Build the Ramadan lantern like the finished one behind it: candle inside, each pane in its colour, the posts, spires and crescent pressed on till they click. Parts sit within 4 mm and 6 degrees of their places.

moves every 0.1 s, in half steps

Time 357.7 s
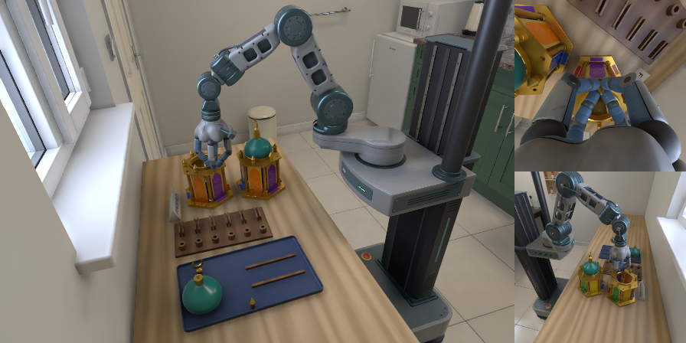C532 R456639493492600498400492499010t500486657i515500657m500515657r486500656e523538499

R500526500t500511494i483500490
R500530500
R498502500500500498500
hold
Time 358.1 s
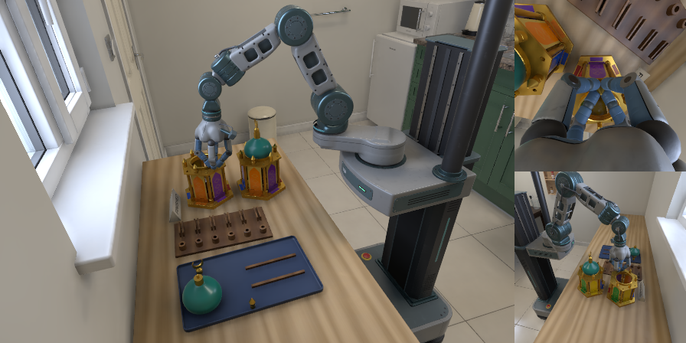C532 R457640493492600498400492499010t500486656i514500657m500515657r486500656e524538499

hold
hold
hold
hold
R500500500
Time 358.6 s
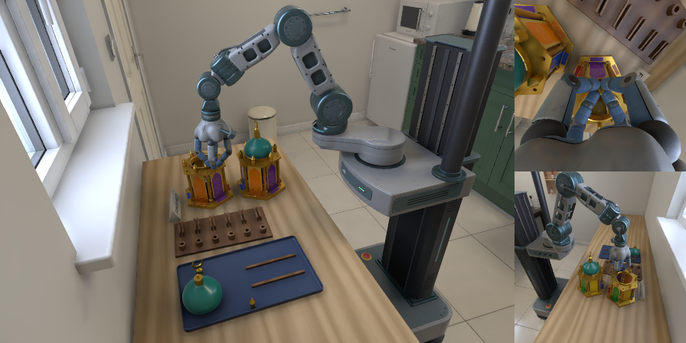C532 R456639493492600498400492499010t500486656i514500657m500515657r486500656e524538499

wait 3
Rt500509495i486500492m500485492r515500492
Rt500504498i494500497m500494497r506500497
Rt500499500i501500500m500501500r499500500
Rt500497500i503500500m500503500r497500500
Rt500495500i505500500m500505500r495500500
hold
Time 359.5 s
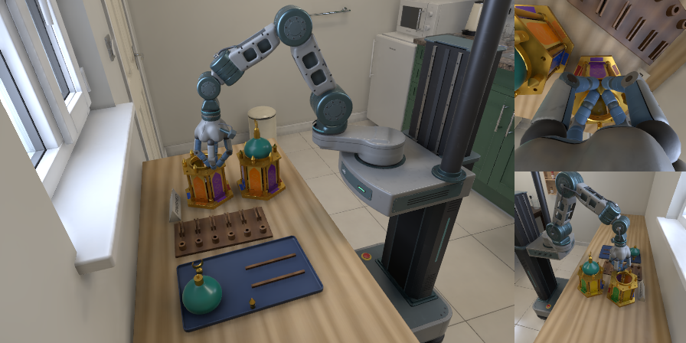C532 R457639493492600497400492499015t500483657i517500657m500517657r484500656e524538499

Rm500504500r496500500
Rr496500501
R498500500m500503501r496500502
R498480500r495500502
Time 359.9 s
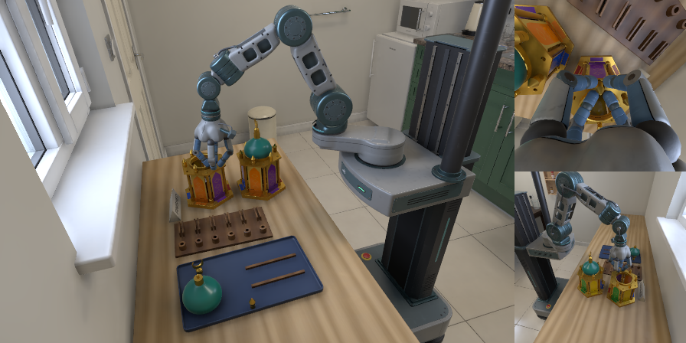C532 R456639493492600498400492499022t500481657i520500657m500521657r481500656e524538499

R500456500500500498500m500500501
R504450488498498498500t500499500i501500500r498500501
R509462470500496500500t500498500
R515486444500492500500m500501500
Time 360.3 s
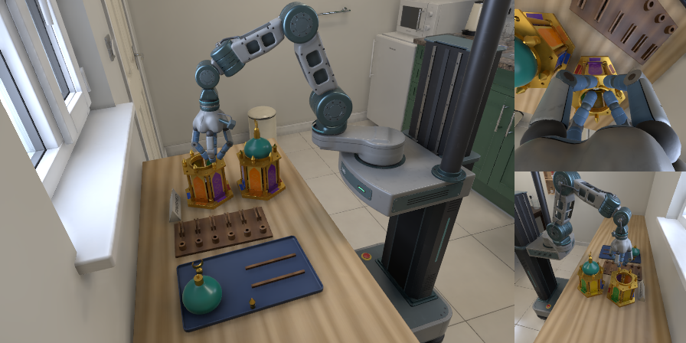C532 R458630489493600497400493497023t500479657i521500657m500521657r478500657e528536498

R522508416500488498500t500498501m500501500
R524520400500484498500i501500501
R526524394502482498500
R528524393502480498500
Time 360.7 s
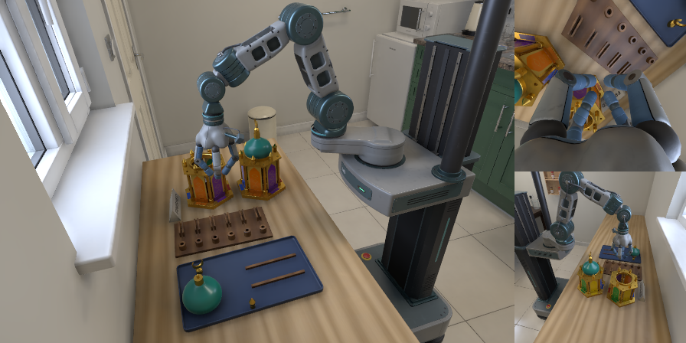C532 R463634468494600497401494485025t500478658i522500658m500522657r478500657e528536490

R530524393500478498500
R528522393500476498500
R528522393500474498500
R528524393502474498500
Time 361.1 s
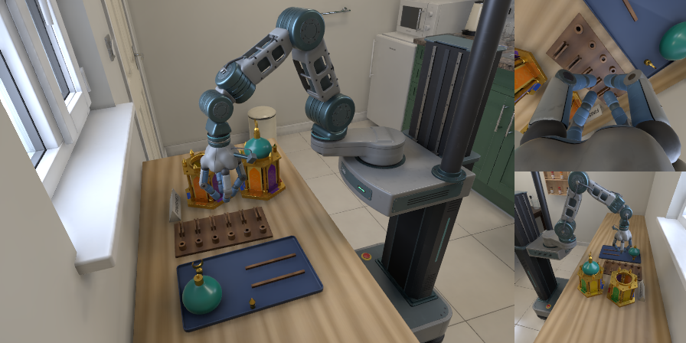C532 R470639445497600497406496467025t500478658i522500658m500522657r478500657e527537478

R528524393502474498500
R528522393500474498500
R528522395500474498500
R526524394502474498500
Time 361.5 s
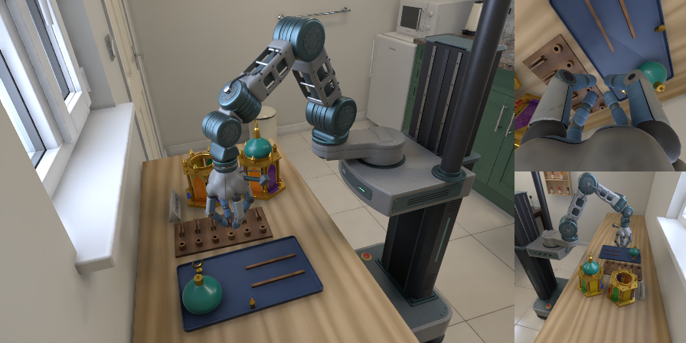C532 R476644422499600498414498450025t500478658i522500658m500522657r478500657e524540464

R526524392502476498500
R528524393500478500500
R528522393500478500500
R528526395500480500500
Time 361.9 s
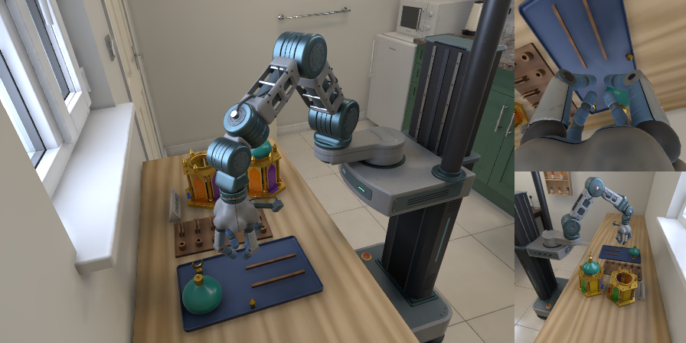C532 R482649399500600500423500436025t500478658i522500658m500522657r478500657e523546447

R526534396500482500500
R522548414500488500500e495544434
R517560436500492500500e491548446
R511556464
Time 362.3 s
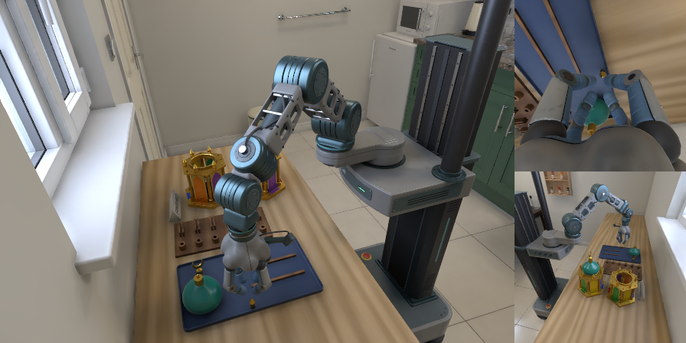C532 R487660382500600501429501430025t500478658i522500658m500522657r478500657e522555432

R504544484
R500528498
R498516502
hold
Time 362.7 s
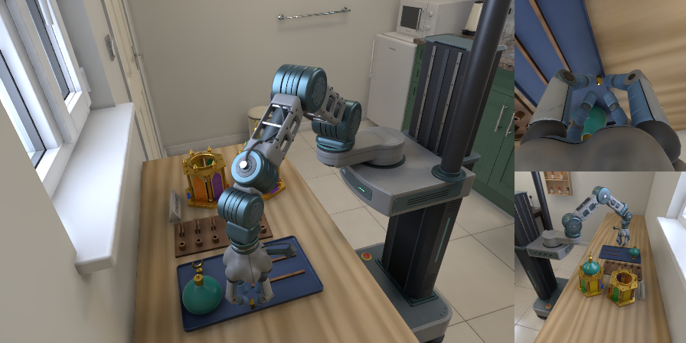C532 R487666381500600500429500430025t500478658i522500658m500522657r478500657e521559429

hold
hold
R500500500
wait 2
R498514502t500502500i498500500m500498500r502500500
R498530504t500504498i494500497m500495498r505500498
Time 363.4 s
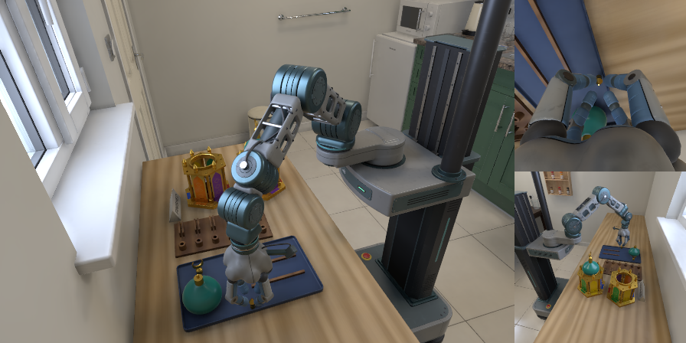C532 R487667381500600500429500430025t500478658i522500658m500522657r478500657e521559429

R498534504t500501500i498500500m500499500r501500500
R500530502t500501500m500499500
R500518500r499500501
Ri501500500
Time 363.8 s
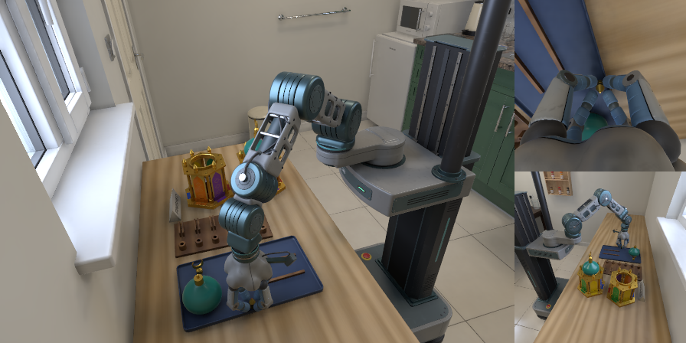C532 R487673382500600500429500430021t500480657i520500658m500520657r480500657e520563427

hold
Rt500505500i494500500m500496500r505500500
Ri495500500
Rt500505500i498500500m500496500r505500500
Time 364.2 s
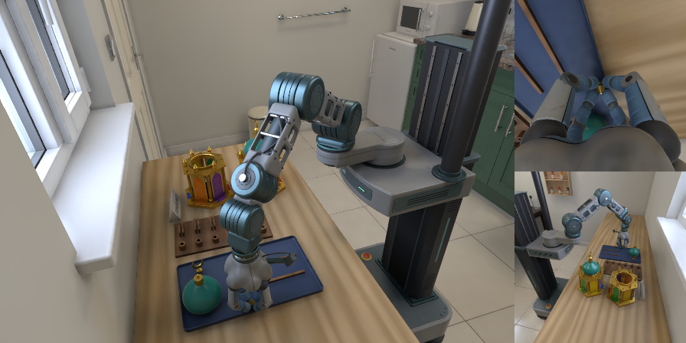C532 R487673381500600500429500429014t500484658i518500658m500517657r483500658e520562427

Rt500505500i501500499m500495500r505500500
Rt500501500i497500499m500499500r501500500
R500500502t500505497i489500495m500492496r507500496
Rt500509494i484500493m500486492r513500492
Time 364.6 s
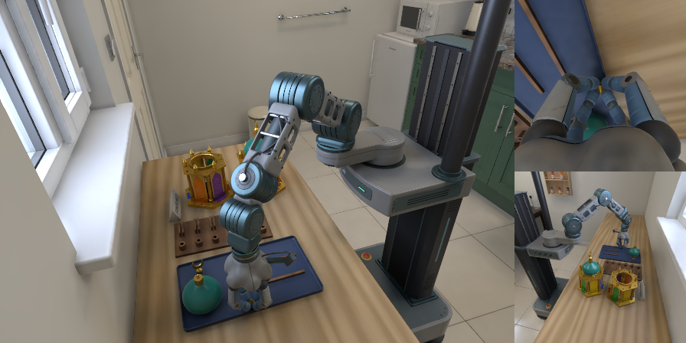C532 R487673382500600500429500430012t500485658i516500657m500516658r485500658e520562427

hold
Rt500508496i488500494m500488493
hold
Rr511500494
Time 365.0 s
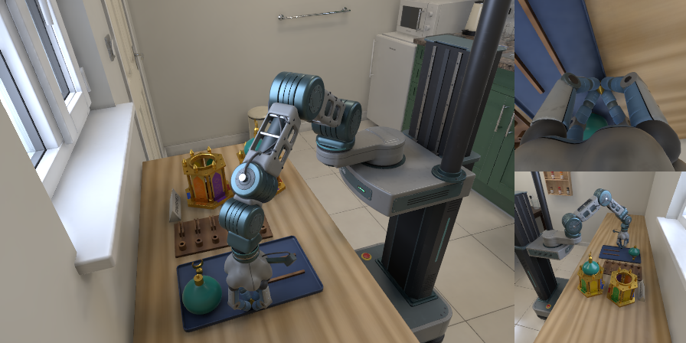C532 R487673382500600500429500430011t500486657i515500657m500516657r485500657e520562427

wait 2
Rt500504498i494500497m500494497r506500497
Rt500499500i501500500m500500501r501500500
Rt500498500i502500500m500502500r498500500
Rt500496500i504500500m500504500r496500500
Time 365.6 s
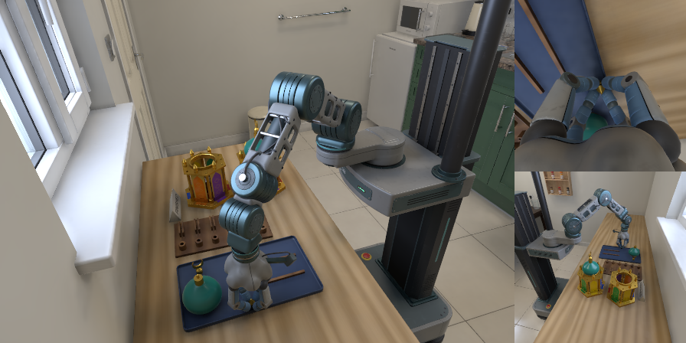C532 R487673382500600500429500430014t500484657i517500657m500517658r484500657e520562427

Rt500494500i505500500m500505499r494500500
Rt500494500i505500500m500505500r494500500
Rt500496500i503500500m500503500r496500500
hold
hold
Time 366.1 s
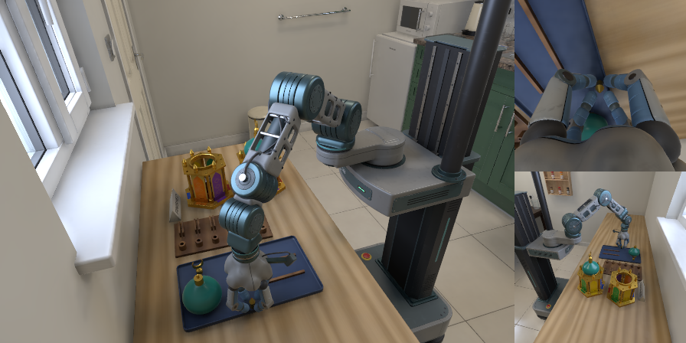C532 R487673382500600500429500430025t500478657i522500657m500522657r478500657e520562427

R500502500
Rt500504500i495500500m500496500r504500500
hold
Rm500496500
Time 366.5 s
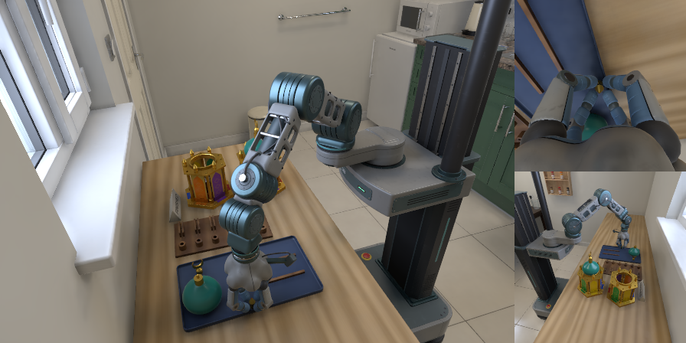C532 R487673382500600500429500430019t500481657i519500658m500519657r481500657e520563427

Rt500504500i501500500m500496500r504500500
Rt500504500i501500499m500496500r504500500
Rt500504500m500496500r504500500
Rt500500501m500498500r505500500
Rt500502499i495500499m500496498r504500498
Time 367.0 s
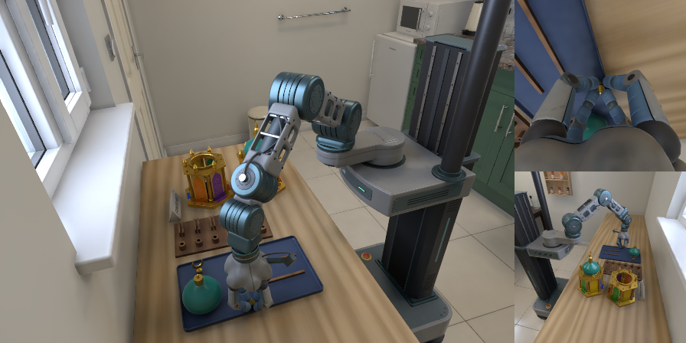C532 R487673382500600500429500430013t500484658i520500657m500516658r484500658e520562427

Rt500507496i488500495m500489494r510500494
Rt500512493i482500492m500483490r515500491
Rm500483490r515500491
Rt500507496i491500495m500489494r509500495
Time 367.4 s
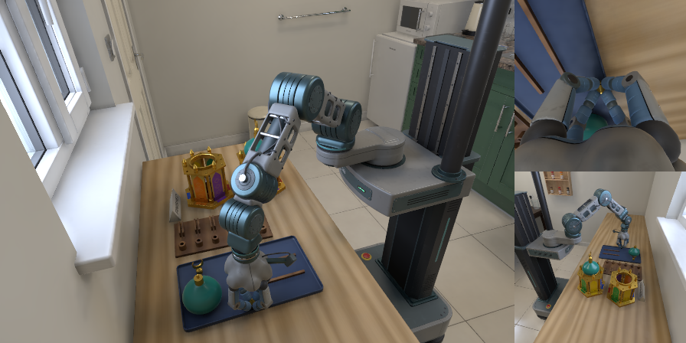C532 R487673382500600500429500430010t500485656i516500656m500515657r487500656e520563427

hold
R500500500
hold
R500494502
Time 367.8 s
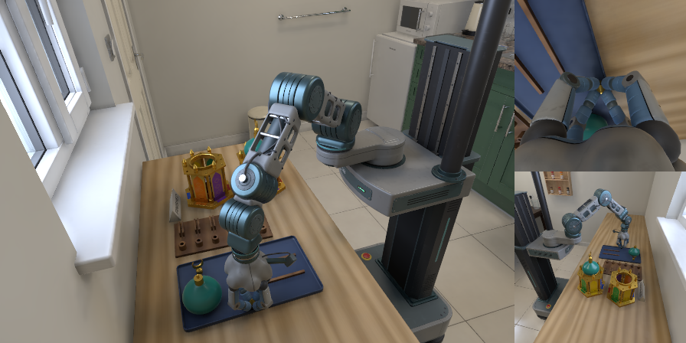C532 R487673382500600500429500430011t500485656i516500656m500515657r486500656e520563427

R498482506
R496470524500502500500
R491466550500508500500
R485464576500514500500
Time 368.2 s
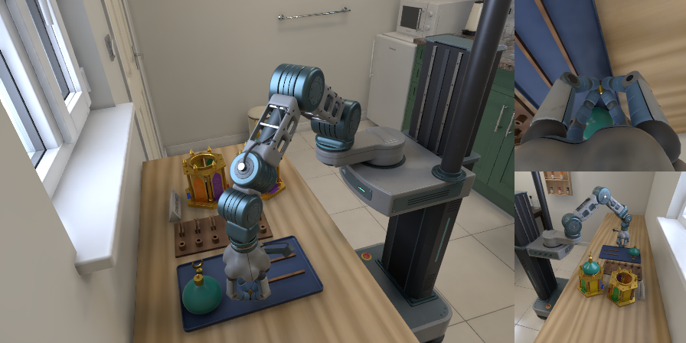C532 R486668387500600500427500431011t500485656i516500656m500515657r486500656e520558432

R480462594500520500500
R480460602500526498500i490500495m500488493
R480460606502528498500t500509496i488500494m500486493r511500494
R478462606502532498500t500510495i486500493m500484491r513500493
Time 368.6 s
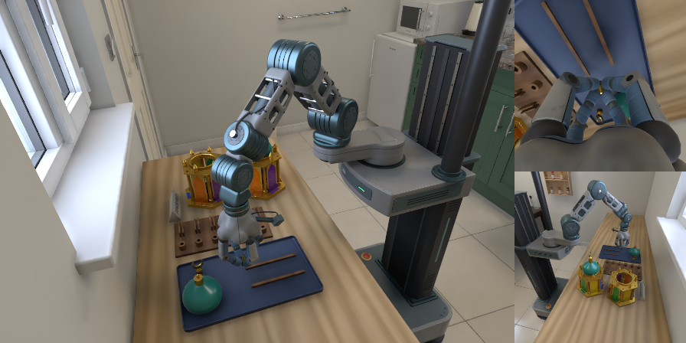C532 R481660408500600500416500445011t500485656i516500656m500515656r486500656e520548448

R478462604500534500500i485500493
R480462604500536500500
R480462606502536498500t500507497i491500496m500489495r508500496
R478462604502538498500
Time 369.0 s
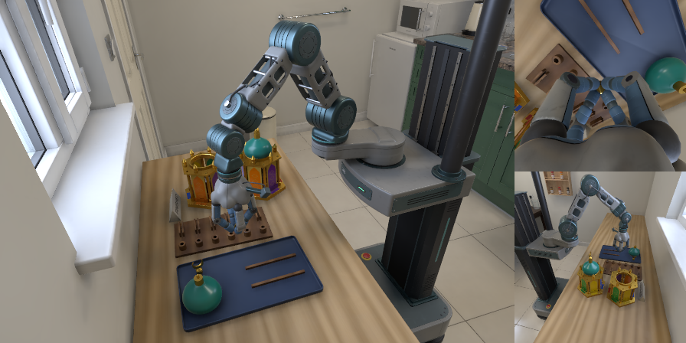C532 R477651430500600500405500469011t500485656i516500656m500515656r486500656e522541464

R478462602502538500500t500508496i489500494m500487493r510500495
R480462602500538500500t500507496i491500495m500488494r508500496
R480462602500538500500
R478464604502538500500
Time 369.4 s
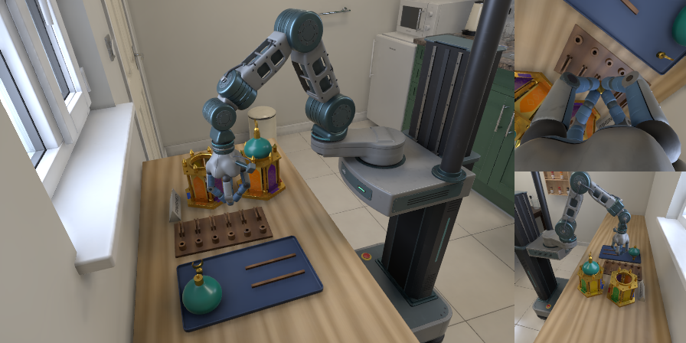C532 R472643452500600499400500497011t500485656i516500656m500515657r486500656e526537478

R478464604502538498500t500507497e513492558
R478462604500536500500
R478460606500534500500
R480462604500534500500
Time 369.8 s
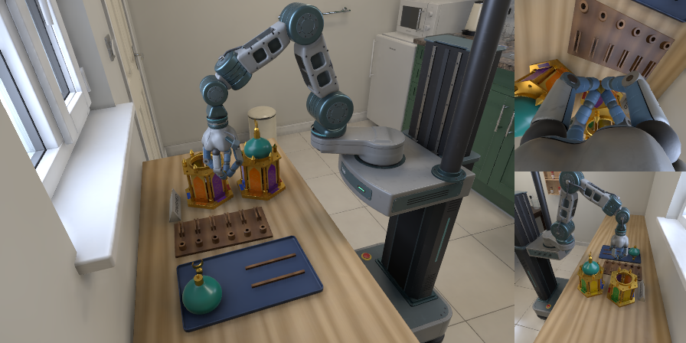C532 R467635474500600500403500524011t500485657i516500656m500515657r486500656e529536490

R480462602502532500500
R478464604502528500500
R478470604500524500500
R480488594500518498500
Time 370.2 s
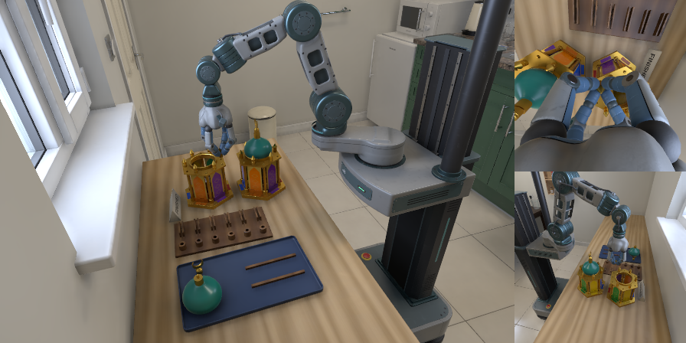C532 R462628496500600500410500544011t500485657i516500656m500515657r486500656e529535499

R485514576500512500500
R491532548502506500500i489500495m500488493
R496536522i490500495m500488494
R498530506t500508496i489500494m500487493r509500495
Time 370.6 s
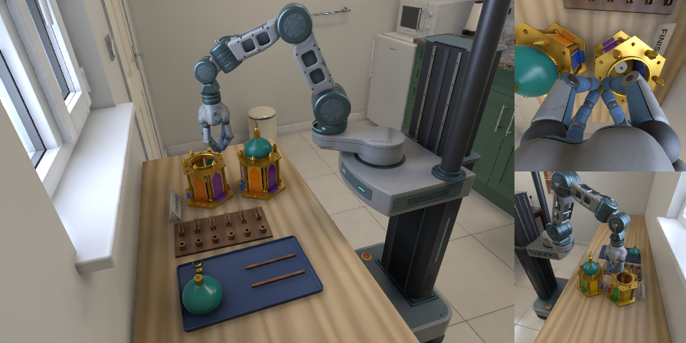C532 R460633508500600500413500549011t500485657i516500656m500515657r486500656e525538503

R500520500t500507496i490500495m500489494r508500496
R500508498
R500502498
hold
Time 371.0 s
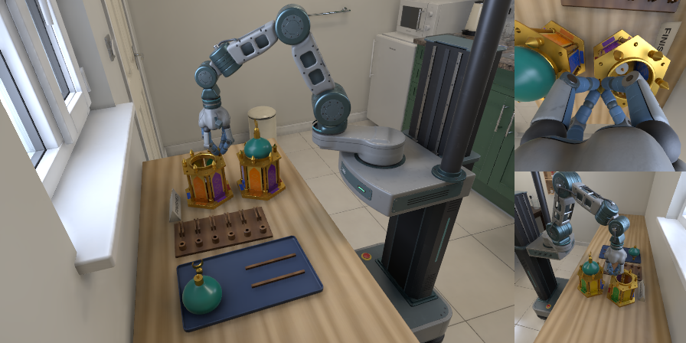C532 R460635508500600500413500549011t500485656i516500656m500515657r486500656e524538503

hold
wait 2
R502502502498500504500
R506504504494500510500
R506506504494500510500
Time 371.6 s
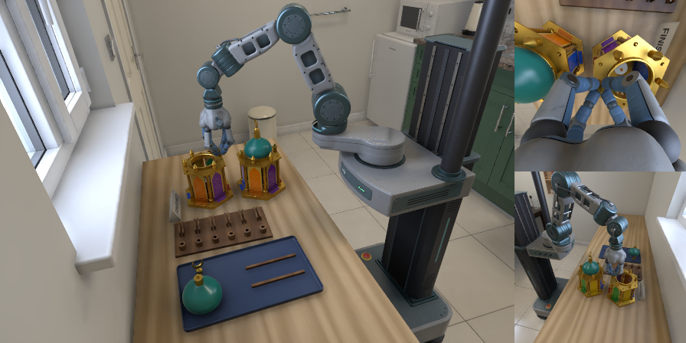C532 R460636508497600498413498549011t500485656i516500656m500515657r486500656e526537504

R504508502
R500512498
R500512500
R500510500
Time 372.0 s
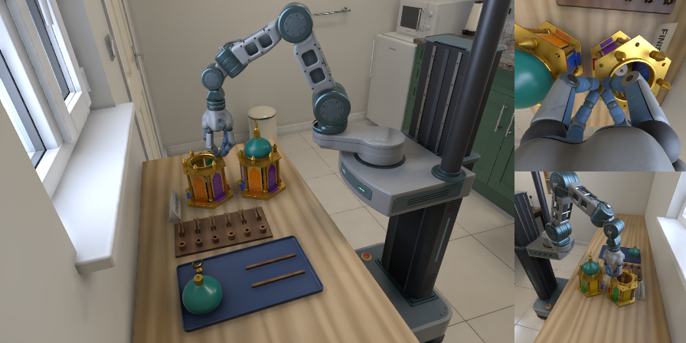C532 R460638508495600497413497549011t500485656i516500656m500515656r486500656e526537505

R500510500
R500510500
R500510500
R500512500i489499495m500487494r508499496
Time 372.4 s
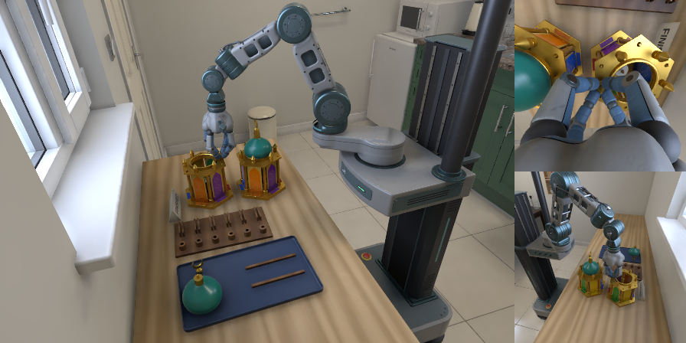C532 R460639508495600497413497549011t500485656i516500656m500515656r486500656e525538505

R500514500t500508496i488499494m500486492r510499495
R500518500t500510495i486499493m500484491r512499494
R500522500i485499492r512499493
R500524500r515500492
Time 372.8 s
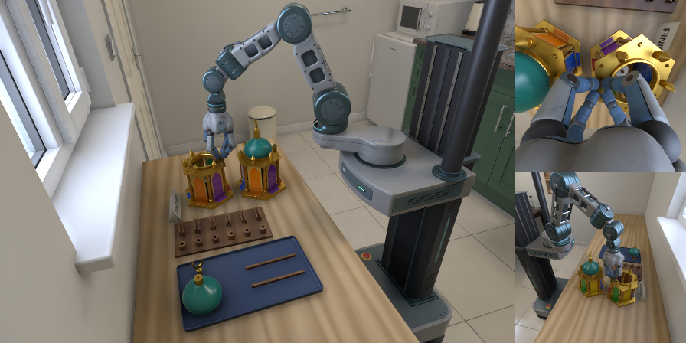C532 R460640508494600497413496549010t500486656i515500655m500514656r487500656e525538505

R500526500i486500493
R496502500500500500500
R498502500500500498500
hold
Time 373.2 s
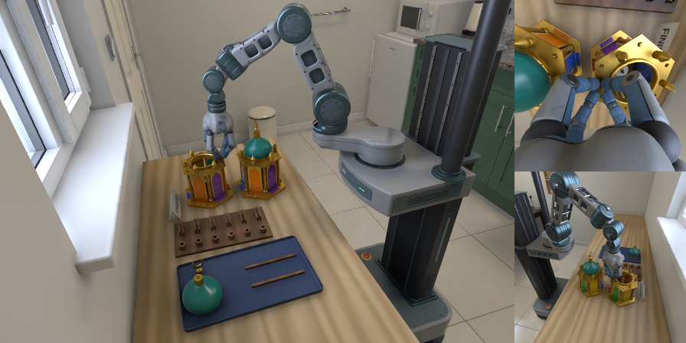C532 R460640508494600497413497549010t500486656i516500655m500515656r487500656e526538505

hold
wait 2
R500500500
hold
hold
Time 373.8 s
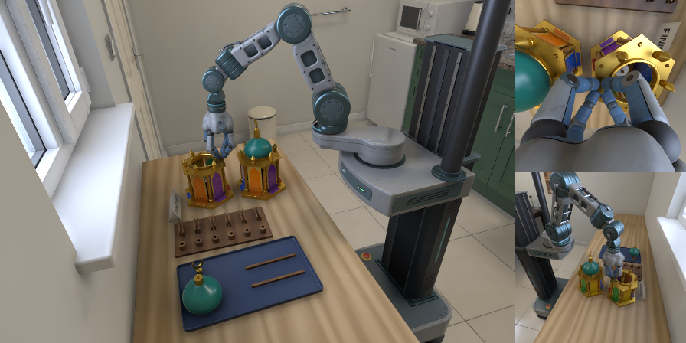C532 R460640508495600497413497549010t500486656i516500655m500515656r487500656e526538505

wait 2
Rt500505498i493500497m500492496r507500496
Rt500501500i501500500m500501500r501500500
Rt500498500i502500500m500502500r498500500
Rt500497500i503500500m500503500r497500500
Ri503500500
hold
Rm500502501r499500500
Ri502500501m500503501
R498488498t500489501i514500502m500514502r488500501
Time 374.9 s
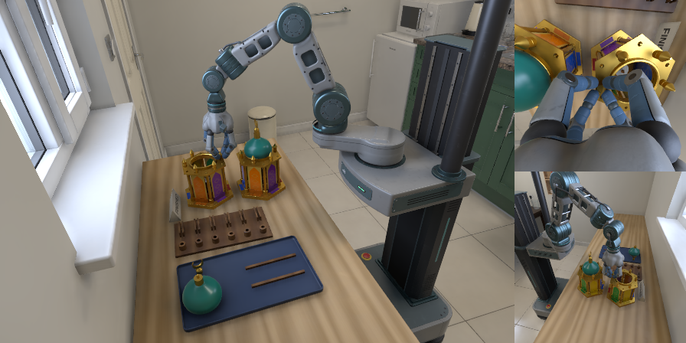C532 R460640509495600497413497549016t500482656i519500655m500517655r483500656e526538505

R500462498i517500503m500517502r487500501
R500448490t500490501i512500502
R500452476500498498500t500495500i503500500m500505500
R497470448500494498500i498500500r497500500
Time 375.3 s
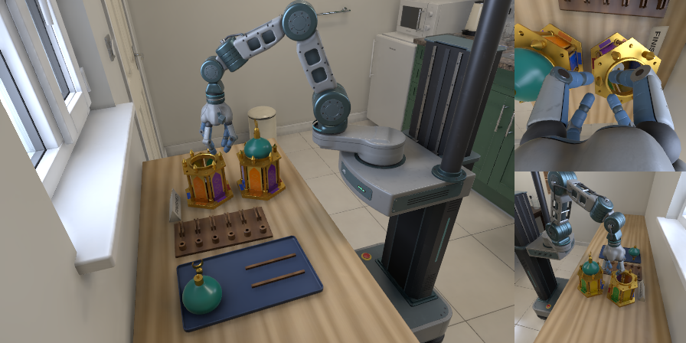C532 R460631506495600497412497548043t500471657i533500657m500532657r471500657e529536503

R496488418500490498500m500498500
R494498398502486500500
R494500390502482500500
R494500388500480498500
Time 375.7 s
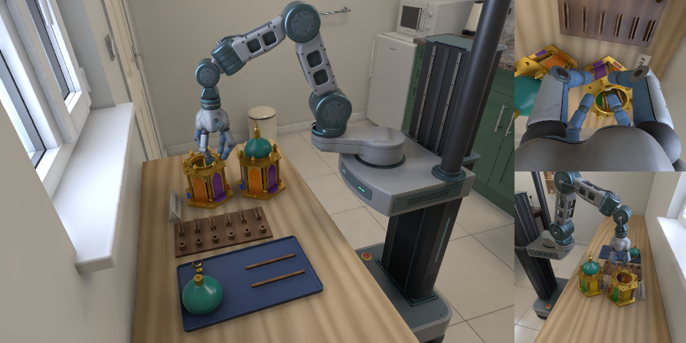C532 R459629486495600497408497539042t500470657i530500657m500531657r470500657e528536494

R494502390500478498500
R492508388500476498500
R492510388502476498500
R494514388502474500500
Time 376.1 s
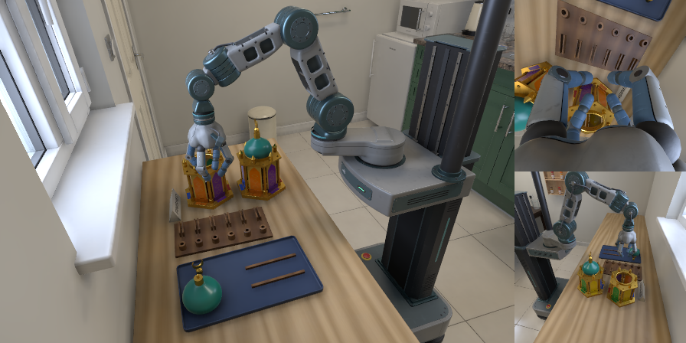C532 R458630462498600498403498523042t500470657i530500657m500530657r470500657e524538483

R494516390500474500500
R494518392500474500500
R494520390500474498500
R494522390502476498500
